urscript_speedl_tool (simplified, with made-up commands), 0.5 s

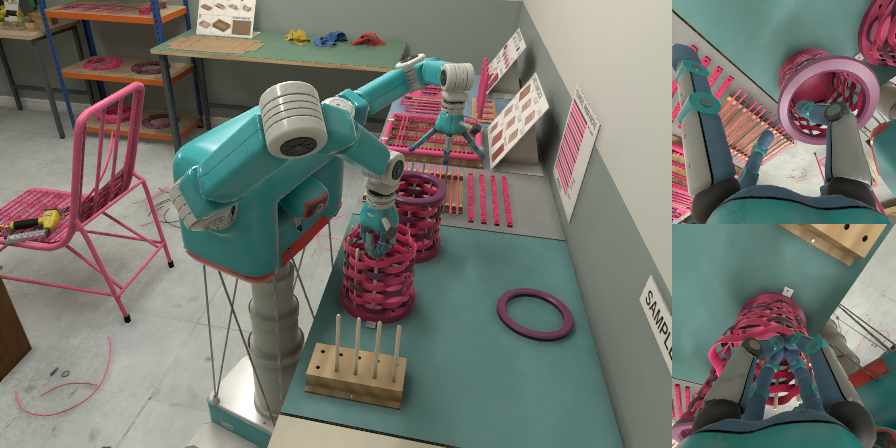R 102 673 931, 0 100 1, -83 0 56, 3, tips 0 -8 124, 9 0 124, 0 9 124, -8 0 124. L 309 599 1272, 0 100 -1, -21 -1 -98, 39, tips 0 26 123, 95 0 110, 0 -26 123, -95 0 109. Base. Camera 880, 1 54 84, 100 -2 0

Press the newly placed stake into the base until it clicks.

right: speedl(in_tool([-0.001, 0.001, 0.025, 0.00, 0.00, 0.00]), a=5)
right: rq_move(255)
right: set_thumb([0.000, 0.011, -0.006])
right: set_index([-0.017, 0.000, -0.010])
right: set_middle([0.000, -0.016, -0.010])
right: set_ring([0.018, 0.000, -0.011])
left: speedl(in_tool([0.000, 0.000, 0.000, 0.00, 0.00, 0.00]), a=5)
left: rq_move(175)
left: set_thumb([0.000, 0.000, 0.000])
left: set_index([0.000, 0.000, 0.000])
left: set_middle([0.000, 0.000, 0.000])
left: set_ring([0.000, 0.000, 0.000])
set_base([0.000, 0.000, 0.000])
